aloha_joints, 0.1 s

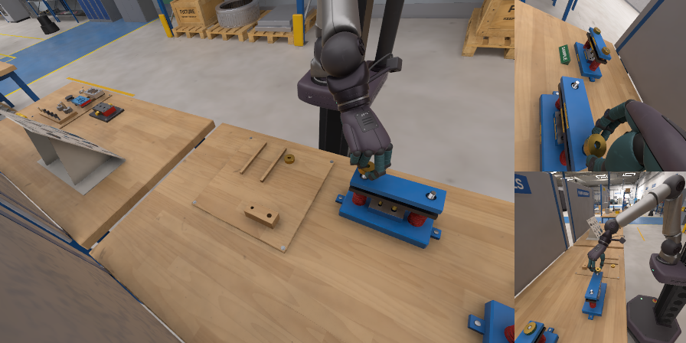R joints -19 20 7 98 28 31 -47, 508 278 154, 0 0 -100, 62 79 0, 26, tips 15 25 124, 24 66 126, 6 66 125, -10 43 56, -22 42 51. Torso joints 650. Base. Camera 905 339 575, -48 -48 -73, -56 81 -17
[-0.333, 0.346, 0.119, 1.719, 0.481, 0.540, -0.818, 0.27, 0.015, 0.025, 0.124, 0.024, 0.066, 0.126, 0.006, 0.066, 0.125, -0.010, 0.043, 0.056, -0.022, 0.042, 0.051, 0.650, 0.000, 0.000, 0.000]

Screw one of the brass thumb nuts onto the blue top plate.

[-0.325, 0.359, 0.126, 1.727, 0.491, 0.521, -0.835, 0.12, 0.016, 0.043, 0.119, 0.023, 0.057, 0.123, 0.006, 0.058, 0.122, -0.011, 0.043, 0.056, -0.021, 0.041, 0.052, 0.650, 0.000, 0.000, 0.000]
